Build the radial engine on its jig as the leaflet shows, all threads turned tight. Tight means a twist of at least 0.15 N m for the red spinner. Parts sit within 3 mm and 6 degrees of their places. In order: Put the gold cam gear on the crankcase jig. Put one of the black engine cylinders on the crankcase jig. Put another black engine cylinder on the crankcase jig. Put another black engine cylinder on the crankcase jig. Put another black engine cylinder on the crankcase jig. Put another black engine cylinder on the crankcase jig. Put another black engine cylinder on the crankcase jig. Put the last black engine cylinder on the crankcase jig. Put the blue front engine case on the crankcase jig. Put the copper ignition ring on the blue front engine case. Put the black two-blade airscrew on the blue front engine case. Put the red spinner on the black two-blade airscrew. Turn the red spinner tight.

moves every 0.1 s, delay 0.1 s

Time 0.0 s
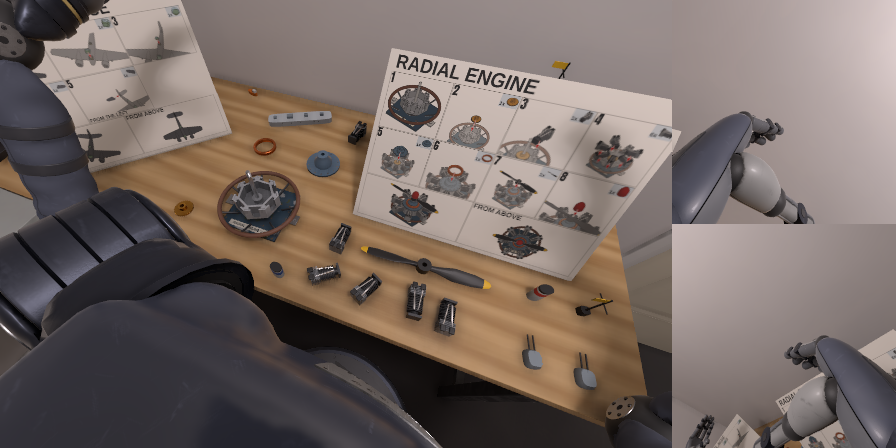C557 R580524299413495549549495587096t515488623i521606624m504606625r487607622l472604602e599607239 L450526367594506535530538412096t515512623i521394624m504394625r487393622l472396602e403606296 E536558

hold
R500498500 L500498500
R500493500e500493500 L500493500e500493500
R500486500e499486499 L500486500e500486499
R500480499e500480500 L500479499e500480500
R500475499e502476502 L500475499e498476503
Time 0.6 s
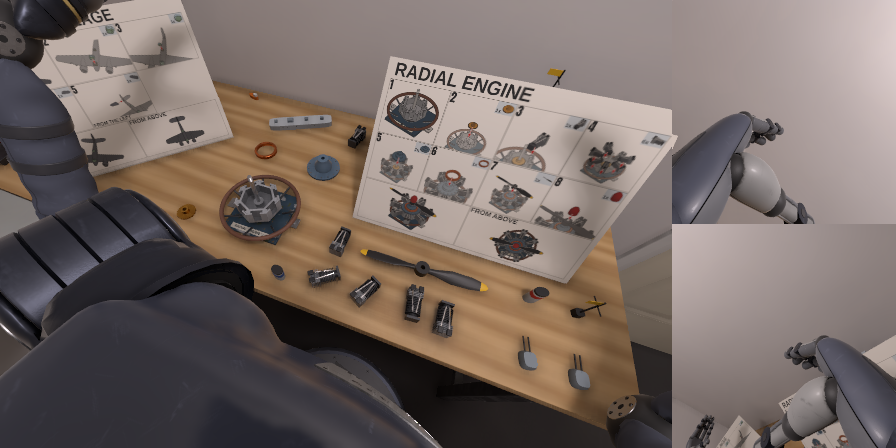C557 R580524299413495549549495587096t515488623i521606624m504606625r487607622l472604602e599607239 L450525367594506535530538412096t515512623i521394624m504394625r487393622l472396602e403606296 E536558

R500475500e503476502 L500475500e498476503
R500479500e501479500 L500479500e500479501
R500481500e500481500 L500480500e501481500
R500480500e500480500 L500480500e500480500
R500480500e500480500 L500480500e500480499
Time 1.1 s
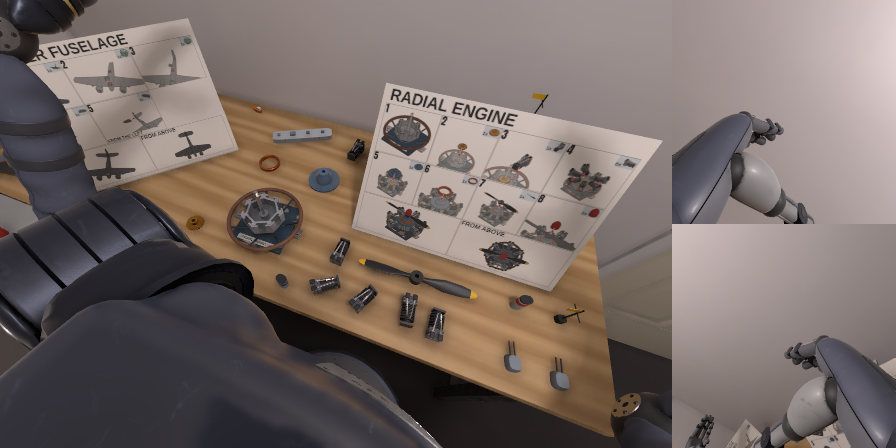C557 R580523299413495549549495587096t515488623i521606624m504606625r487607622l472604602e600606239 L450524367594506535530538413096t515512623i521394624m504394625r487393622l472396602e402605297 E536558

R500479500e500480500 L500480500e500480500
R500481500e499481500 L500481500e501481499
R500480500e499480500 L500480500e500480500
R500480499e500480500 L500479499e500480500
R500481499e500481499 L500481499e500481499
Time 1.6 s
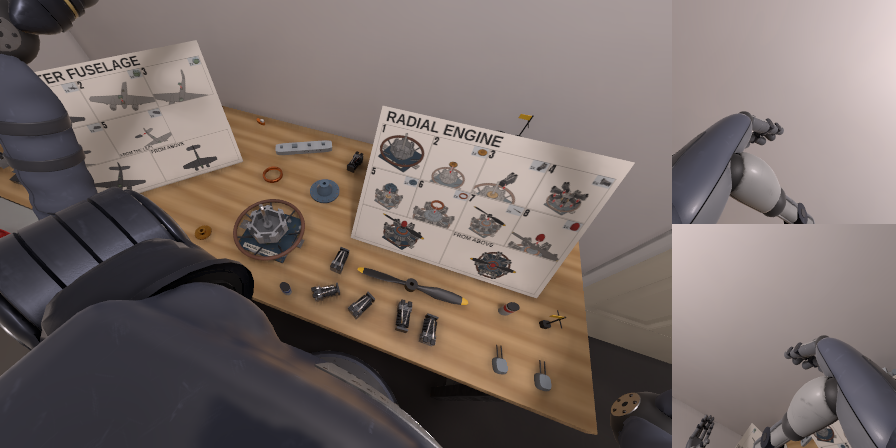C557 R580523299413495549549495587096t515488623i521606624m504606625r487607622l472604602e599606239 L450524367594506535530538413096t515512623i521394624m504394625r487393622l472396602e402605297 E536558

R500486500e497485497 L500486500e502485496
R500492500e496491497 L500492500e503491496
hold
L500500500
hold
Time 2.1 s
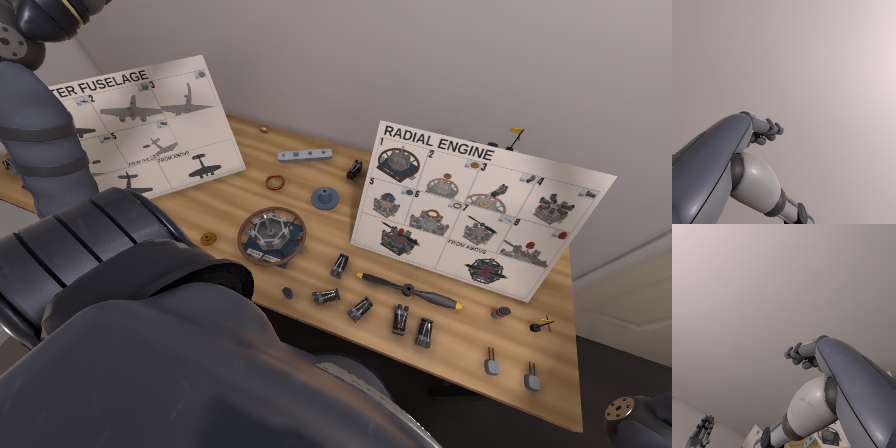C557 R580524299413495549549495587096t515488623i521606624m504606625r487607622l472604602e598607238 L450526367594506535530538412096t515512623i521394624m504394625r487393622l472396602e403606295 E536558

hold
hold
E490499
E465497
E432494
E404491
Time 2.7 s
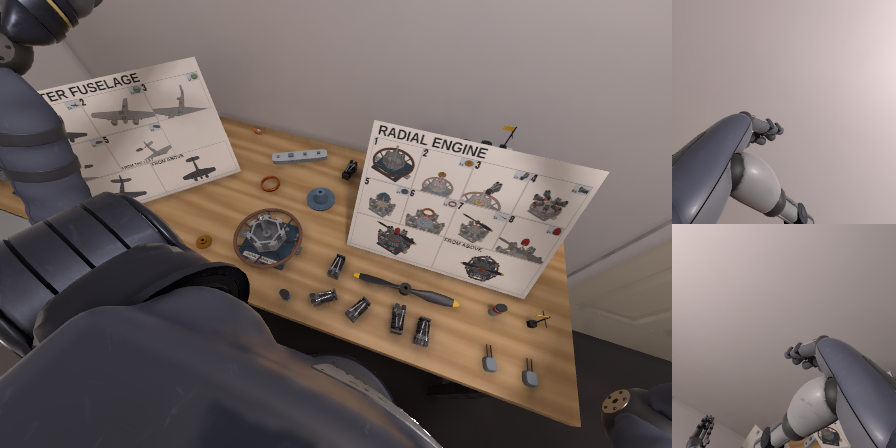C557 R574525305409495542542495591096t515488623i521606624m504606625r487607622l472604602e598607246 L439526362591506542537538415096t515512623i521394624m504394625r487393622l472396602e398607287 E531557

E391489
E397490
E423493
hold
hold
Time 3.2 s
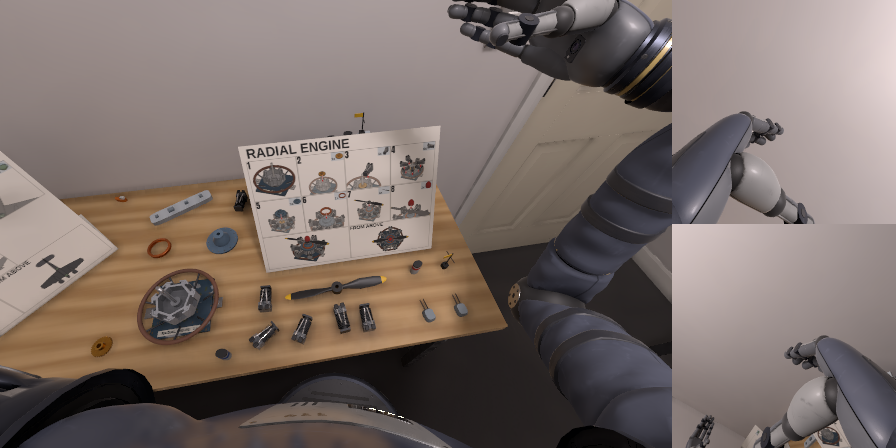C554 R527525331401495490491495599096t515488623i521606624m504606625r487607622l472604602e577608292 L382527313557506582574538445096t515512623i521394624m504394625r487393622l472396602e384607228 E501555

hold
hold
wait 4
Li498500500m500512501r500507501l500501500
Li496500500m500543488r500533498l502518507
Li495500500m502559464r502562474l505549500
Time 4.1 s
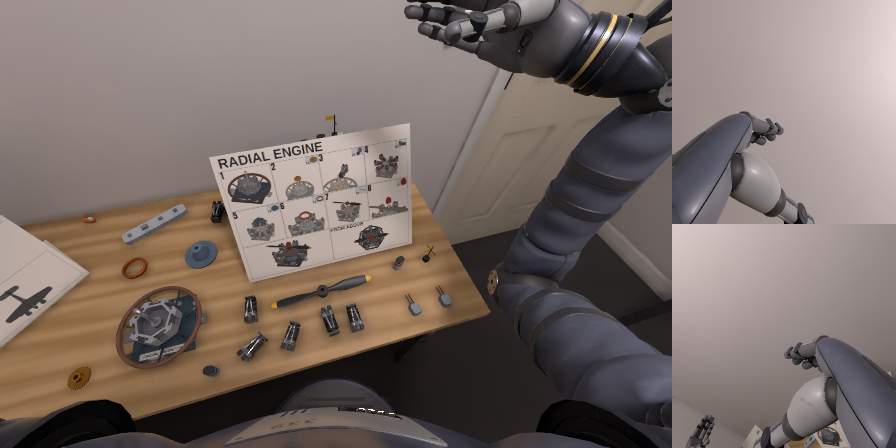C554 R525525332401495488488495599096t515488623i521606624m504606625r487607622l472604602e576608294 L380527310555506583576538447095t515512623i519394624m504410625r487404623l472400604e384607225 E500554

Lm502545454r502556453l507563475
Li498500500m502521464r503532451l505545455
Lm501505484l503517458
Lm500502493r500501490l500501479
Lm500500496l501500496
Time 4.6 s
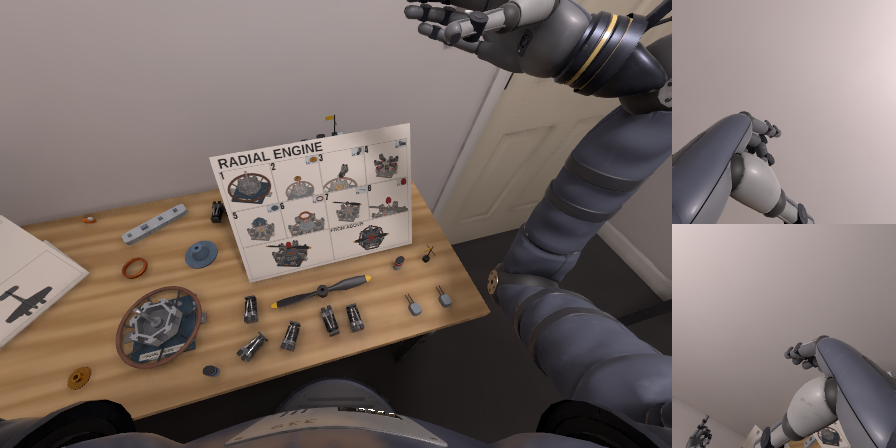C554 R525525332401495488488495599096t515488623i521606624m504606625r487607622l472604602e576608294 L380527310555506583576538447072t515512623i516395624m506456578r490460570l478461564e384607225 E500554

L499505498499501502500t500493501i499507501m500500497r500499496l501500497
L498518492496504505500t500488501i499511501
L497531487493506508500t500487501i500512501
L495541483490508511500t500489498i500513493
L494547480488510512500t500489492i500513487
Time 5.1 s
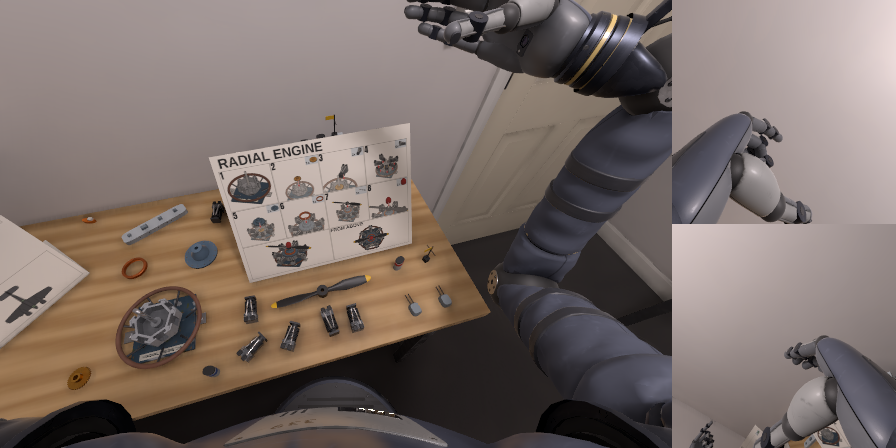C554 R525525332401495488488495599096t515488623i521606624m504606625r487607622l472604602e576608294 L379537306559517579568540439053t515500624i515407625m506457575r490460566l479461559e389611221 E500554

L495549479488510513500t501486483i501513483
L495549480489510513500i501510489
L495549480488510513500t501489490i502510495
L495549480488510513500t500490496i501510499
L496550481488510513500t501490498i501506499
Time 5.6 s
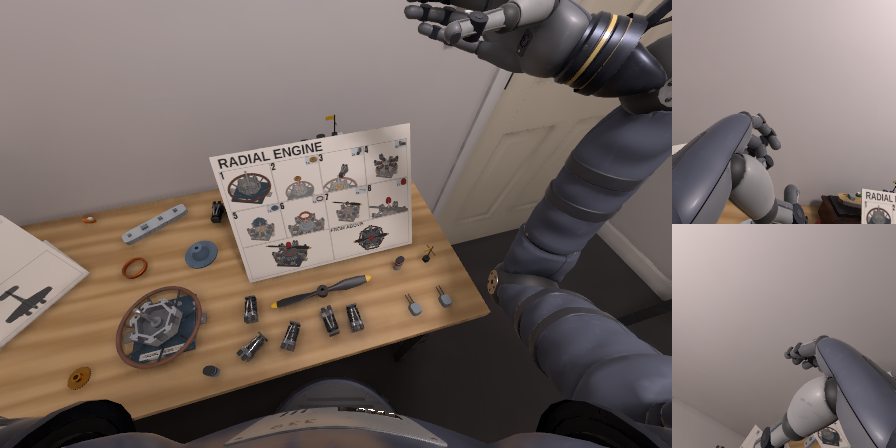C554 R525525332401495488488495599096t515488623i521606624m504606625r487607622l472604602e576608294 L376566294565548560546538420025t517482608i517427608m506457575r490460566l479461559e395614212 E500554

L496550482489510513500t500497499i500504500
L496551482489509513500
L496551482489509513500i500501500
L497550482489509512500t500498500
L497550483489509512500t500498499i501504498m500500499
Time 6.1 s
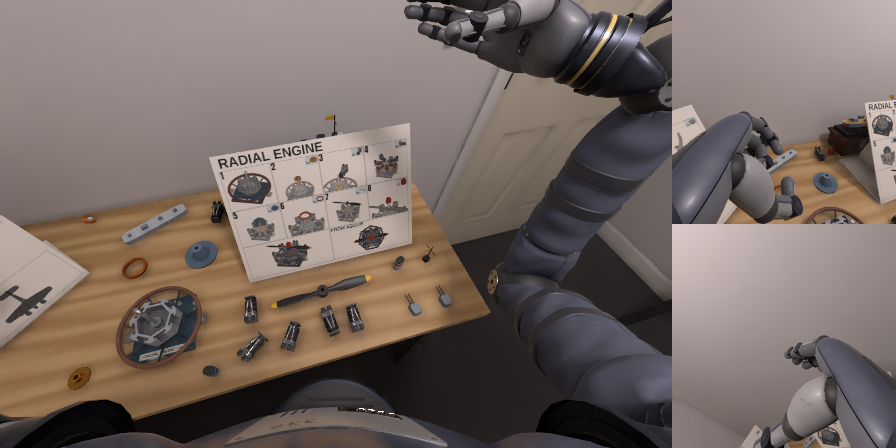C554 R525525332401495488488495599096t515488623i521606624m504606625r487607622l472604602e576608294 L374595283559572536522528407017t517477606i517432608m506457574r490460566l479461559e401614204 E500554

L496551483489509512500t500499500i500500499m500499500
L497552483490508512500t500498499i500503499m500500499
L497552484490508512500t500499501i499498501m500500501
L498551484490508511500i500499501
L497550484490508511500
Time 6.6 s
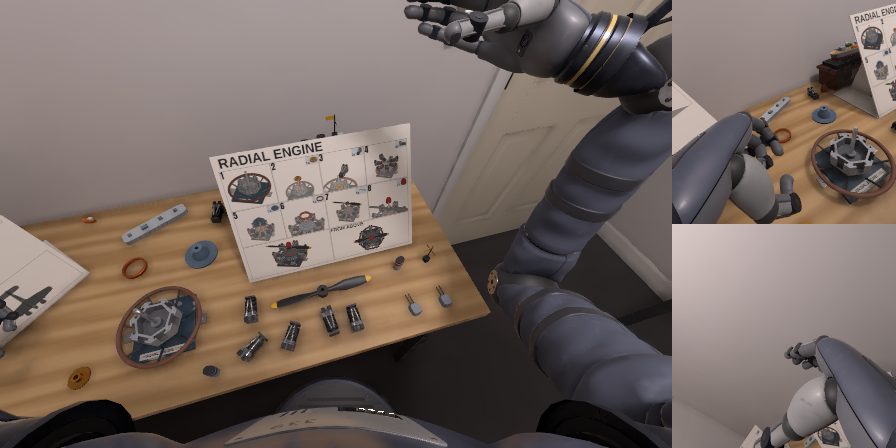C554 R525525332401495488488495599096t515488623i521606624m504606625r487607622l472604602e576608294 L372624273545589511502512401014t517473606i517434607m506457574r490460566l479461559e405614197 E500554

L498546486492507509500
L499537491495505507500
L499525495497502504500
L499512498
hold
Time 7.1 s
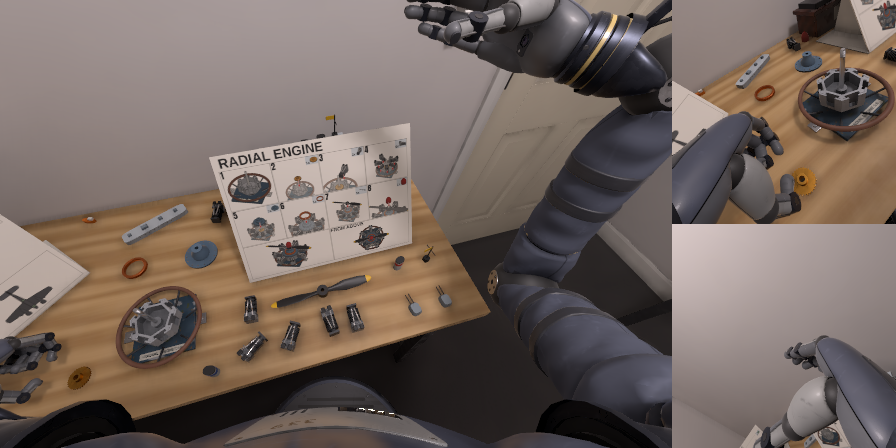C554 R525525332401495488488495599096t515488623i521606624m504606625r487607622l472604602e576608294 L371644267535594498492500400014t517474607i517433608m506457575r490460566l479461559e409614195 E500554

hold
hold
hold
L504510499
L508520498
L509523498499500501500
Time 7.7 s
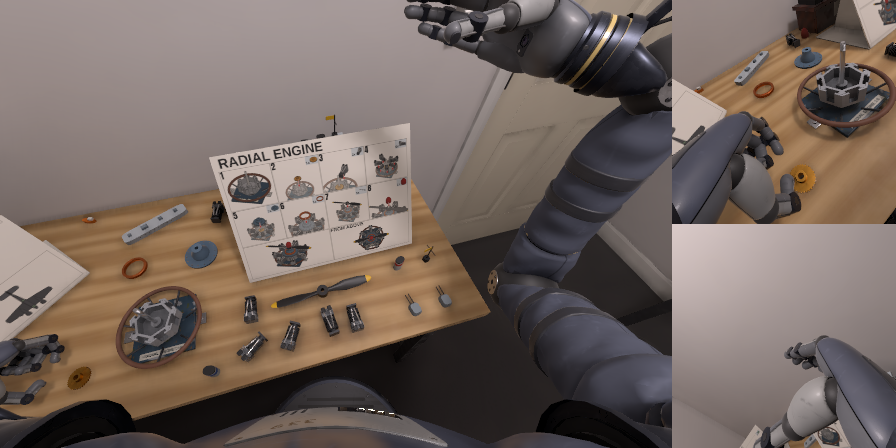C554 R525525332401495488488495599096t515488623i521606624m504606625r487607622l472604602e576608294 L372648267534594498492500400014t517474607i517433608m506457575r490460566l479461559e411616195 E500554

L507522498
L503519498
L502515499
L500508500
hold
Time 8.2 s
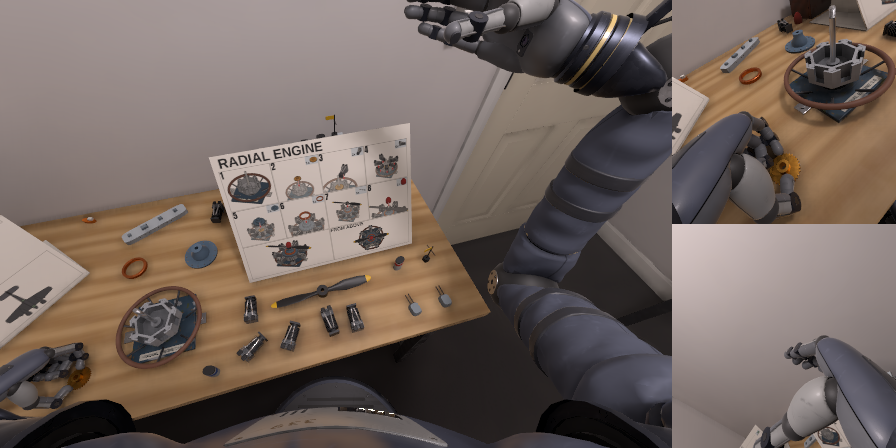C554 R525525332401495488488495599096t515488623i521606624m504606625r487607622l472604602e576608294 L374658266534594497492499400014t517474607i517433608m506457575r490460566l479461559e414617195 E500554

hold
Lt501496500i500504500
Lt501495500i501505500
hold
Li500505500
Lt500498500i500505500
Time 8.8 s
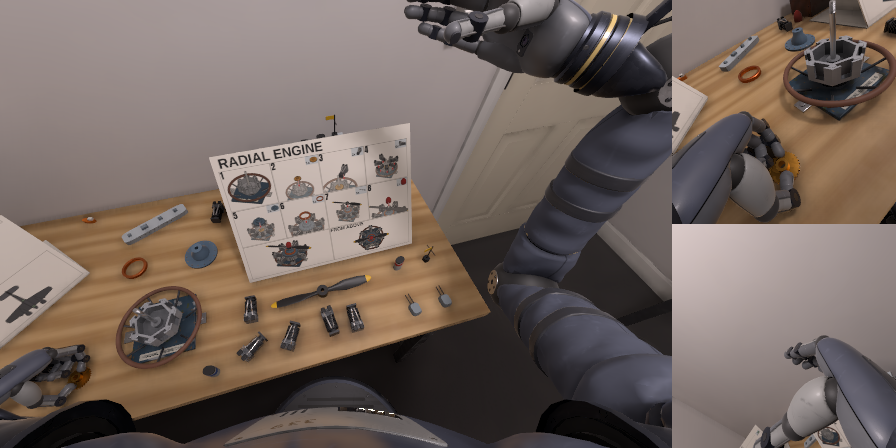C554 R525525332401495488488495599096t515488623i521606624m504606625r487607622l472604602e576608294 L374658266534594497492499400007t518469607i518437608m506457575r490460566l479461559e414617195 E500554

Li500505500
Lt500498500i501505500
Lt500500499i500501499m500500499
Lt500498498i500503498m500500497r500500498l500499498
Lr500500497l501500497
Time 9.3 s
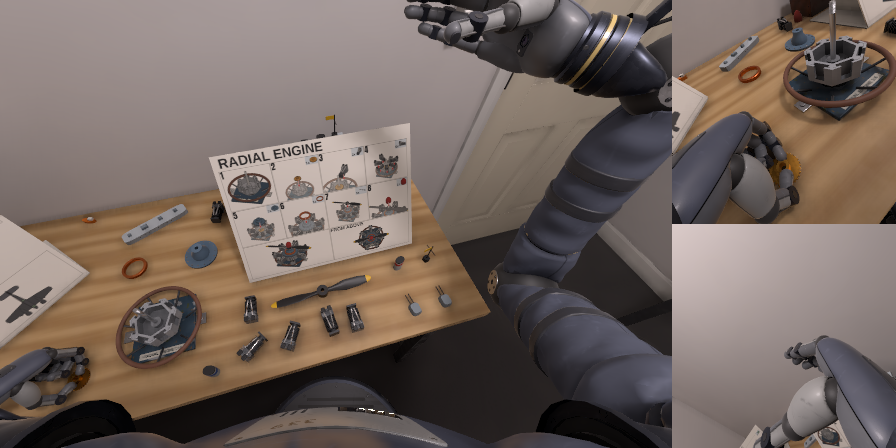C554 R525525332401495488488495599096t515488623i521606624m504606625r487607622l472604602e576608294 L374658266534594497492499400005t518468607i518441608m506457574r490460566l479461559e414617195 E500554

L500499500t501496498i501504498m500500497l501500497
L500496500m500500497r500500497l501500498
L500492500t500497499m500500497r500500497l500500498
L500486500m500500497l500500498
L500481500m500500497r500500497l500500498
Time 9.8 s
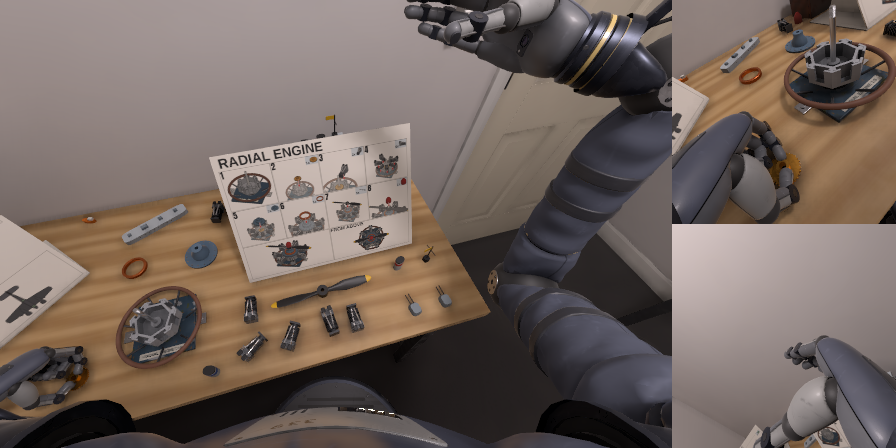C554 R525525332401495488488495599096t515488623i521606624m504606625r487607622l472604602e576608294 L374655266534594497492499400003t518467606i519441608m506456569r490460561l479461555e414617194 E500554

L500479500
L501480500m500500497r500499498l500499498
L500488500
L500496500
Lm500499499r500499499l500499499
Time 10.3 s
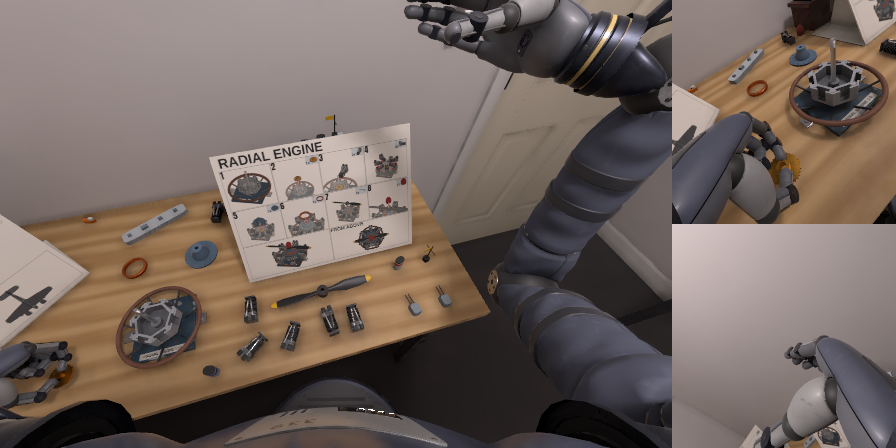C554 R525525332401495488488495599096t515488623i521606624m504606625r487607622l472604602e576608294 L374647266533594497492499400004t518467606i519441608m506456565r490459558l478460552e412615193 E500554

hold
L500498500
L502486501500501500500
L505472503500503500500
L514462510500508500500
L524458518501513500500
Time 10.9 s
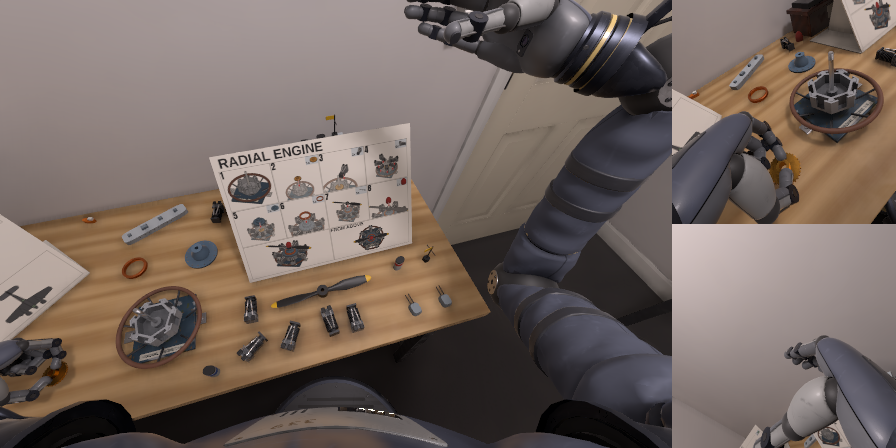C554 R525525332401495488488495599096t515488623i521606624m504606625r487607622l472604602e576608294 L376638267533594496489499401004t518467606i519441608m506455564r490458558l478459552e408613193 E500554

L531459524501518501500e470484506
L536465526501521501500e466481510
L540475529501523500500
L543485531501524500500
L542498531501524500500
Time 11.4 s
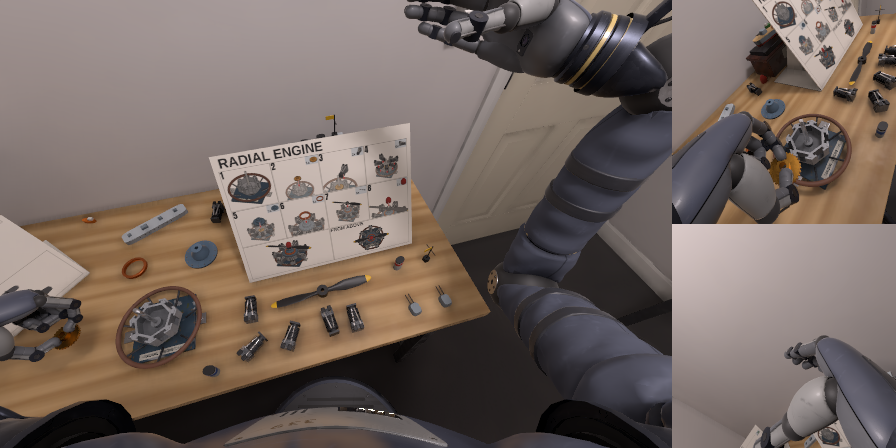C554 R525525332401495488489495599096t515488623i521606624m504606625r487607622l472604602e576608294 L395620281528595485453500412004t518467606i519441608m506455564r490458558l478459552e391606203 E500554

L538509528501522500500
L525516518501514500500
L512518509501506500500
L504512503501502499500
L501504500
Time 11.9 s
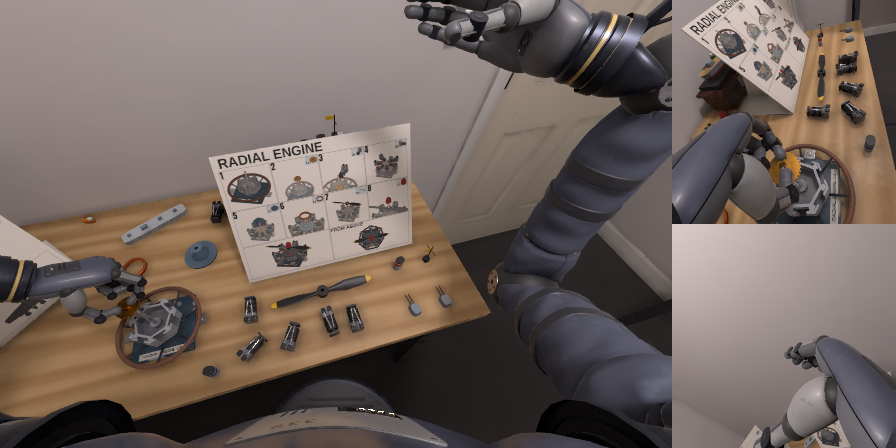C554 R525525332401495488489495599096t515488623i521606624m504606625r487607622l472604602e576608294 L409626291522595479430500429004t518467606i519441608m506455564r490458558l478459552e386605212 E500554

hold
hold
L500501500
L500502500499500499500
L500504499
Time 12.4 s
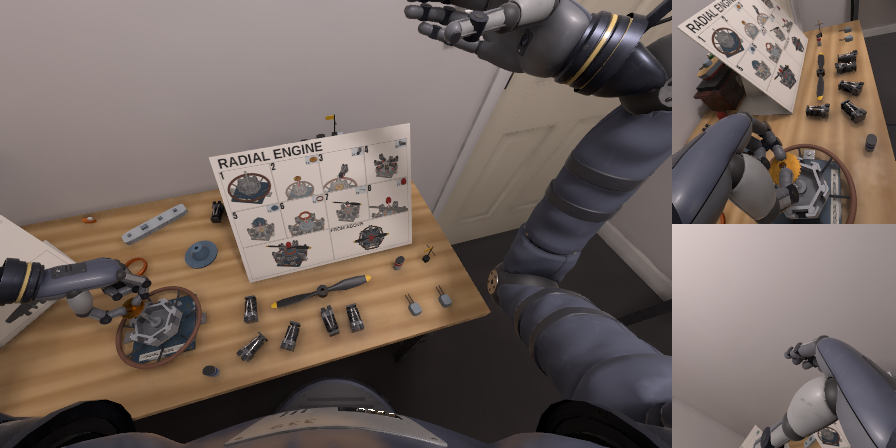C554 R525525332401495488488495599096t515488623i521606624m504606625r487607622l472604602e576608294 L409627291523595479430501428004t518467606i519441608m506455564r490458558l478459552e387606211 E500554

L500505500500500500500
L500506500
L500505500
L500503500
hold
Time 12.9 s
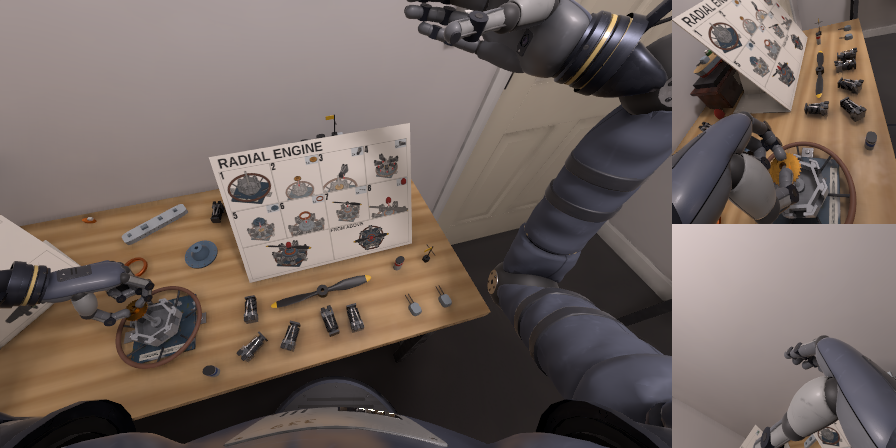C554 R525525332401495488488495599096t515488623i521606624m504606625r487607622l472604602e576608294 L409629291523595479430501428004t518467606i519441608m506455564r490458558l478459552e387606211 E500554

hold
L500503500
L500507499
L500508499
L500507500
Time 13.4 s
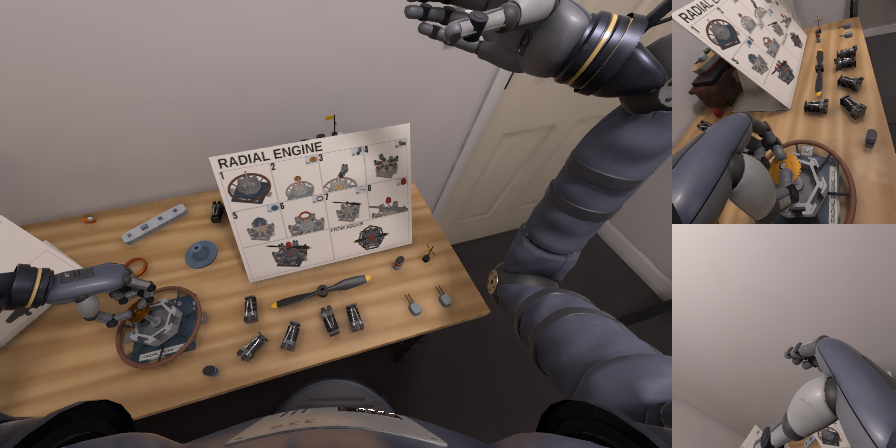C554 R525525332401495488488495599096t515488623i521606624m504606625r487607622l472604602e576608294 L409632290523595479430501428004t518467606i519441608m506455564r490458558l478459552e388607210 E500554

L500504500
hold
hold
L500509500
L500518500
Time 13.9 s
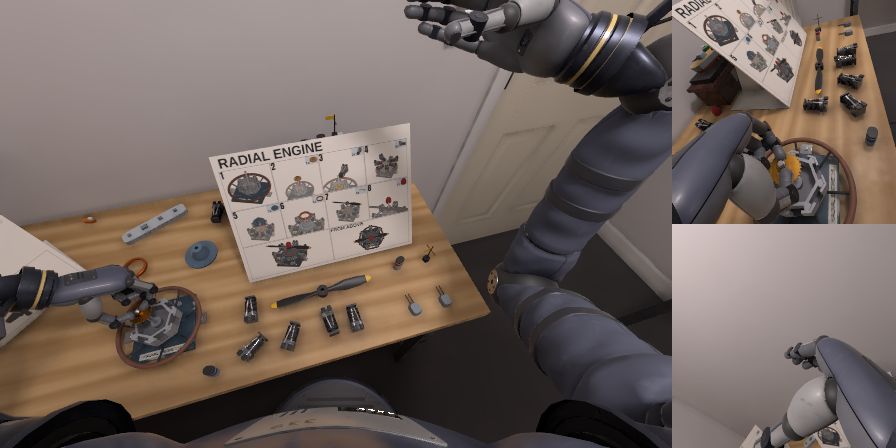C554 R525525332401495488488495599096t515488623i521606624m504606625r487607622l472604602e576608294 L409634290523595479430501428004t518467606i519441608m506455564r490458558l478459552e389607210 E500554

L500521500
L500520500
L501517500
L501513499t500498499r500499499
L500506500t500499500i500501500r500499500
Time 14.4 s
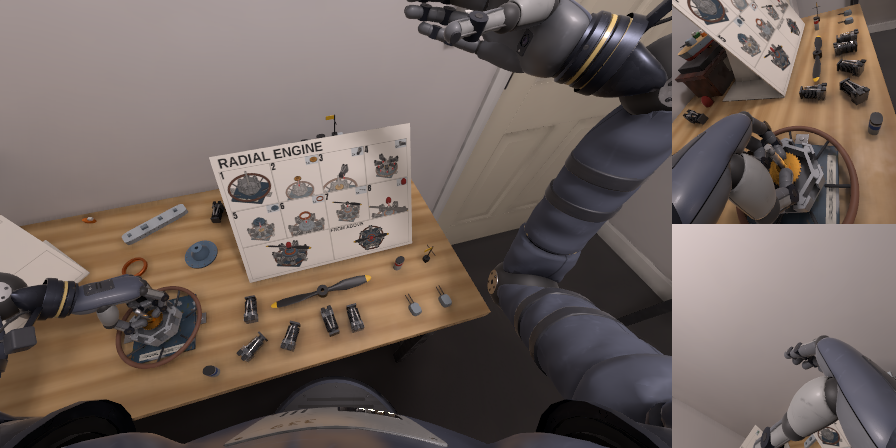C554 R525525332401495488488495599096t515488623i521606624m504606625r487607622l472604602e576608294 L409644290523595479430501429004t518467606i519441608m506455564r490458558l478459552e392610209 E500554

Lt500501500i500499500r500501500
Lt500503500i500498500r500501500
Lt500504501i500496500
Lt500504500
Lt500501500i499496500m500501504r500500502l500501502
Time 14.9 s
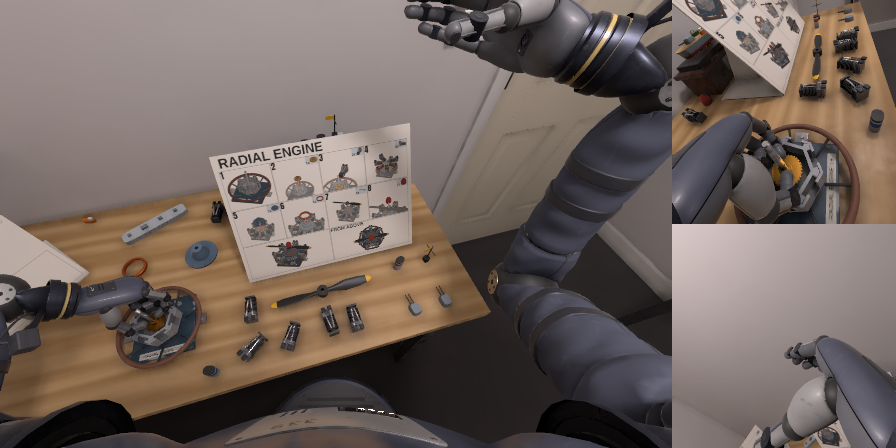C554 R525525332401495488488495599096t515488623i521606624m504606625r487607622l472604602e576608294 L409645290523595479430501428010t518471607i518438608m506455564r490459558l478459552e392610209 E500554

Lm500500506l501503503
L500499500m500501507r500501506l501501505
L498493502m500500506
L495485504r500500504l500500502
L492482508r500500502l500500502
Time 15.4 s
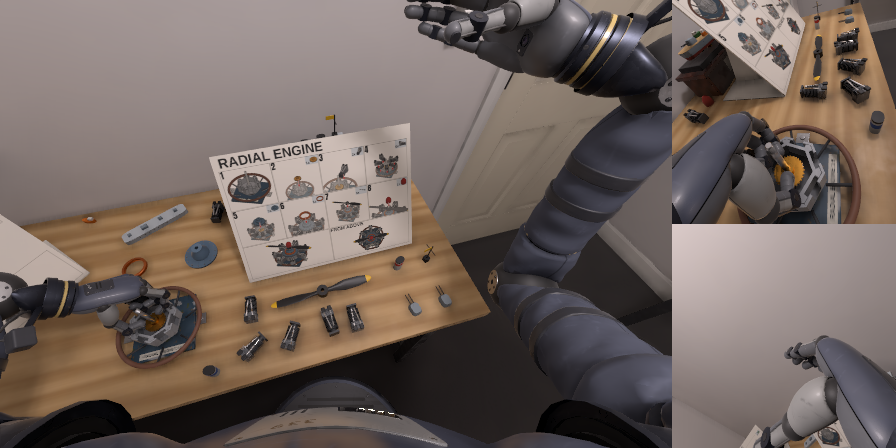C554 R525525332401495488488495599096t515488623i521606624m504606625r487607622l472604602e576608294 L408641291523595479430501428010t518471607i518435608m506456573r490460564l479461557e390609210 E500554

L490484511m500500501r500500502
L493491508l500500502
L497497502
hold
hold
